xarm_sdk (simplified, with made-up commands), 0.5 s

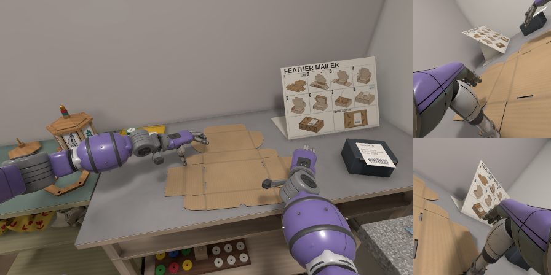R 734 -354 46, 57 -10 -82, 82 -4 57, 96, tips 12 -11 123, 21 106 124, 4 106 125, -13 107 122. L 717 19 39, 39 -24 -89, -74 50 -46, 96, tips 16 12 123, 21 -106 124, 4 -106 125, -13 -107 122. Base. Camera 146 -297 558, 75 34 -57, 37 -93 -7
right.set_servo_cartesian([734.4, -354.0, 46.0, 144.9, 3.1, 84.7])
right.set_gripper_position(850)
right.move_thumb(11.7, -10.8, 123.2)
right.move_index(21.1, 105.7, 124.2)
right.move_middle(4.0, 106.4, 125.3)
right.move_ring(-12.5, 106.8, 121.6)
left.set_servo_cartesian([717.1, 18.8, 39.1, -152.9, 0.8, -123.6])
left.set_gripper_position(850)
left.move_thumb(15.8, 11.9, 123.2)
left.move_index(21.1, -105.7, 124.2)
left.move_middle(4.0, -106.3, 125.3)
left.move_ring(-12.5, -106.9, 121.6)
base.move(0.0, 0.0, 0.0)

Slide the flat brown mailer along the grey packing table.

right.set_servo_cartesian([678.5, -299.9, 38.2, 151.1, 4.0, 99.6])
right.move_thumb(22.7, -17.9, 120.5)
right.move_index(21.1, 105.6, 124.3)
right.move_middle(3.9, 106.3, 125.3)
right.move_ring(-12.6, 106.7, 121.6)
left.set_servo_cartesian([705.3, 50.6, 33.2, -155.8, 0.7, -127.4])
left.move_thumb(17.8, 14.9, 122.2)
left.move_middle(4.0, -106.2, 125.3)
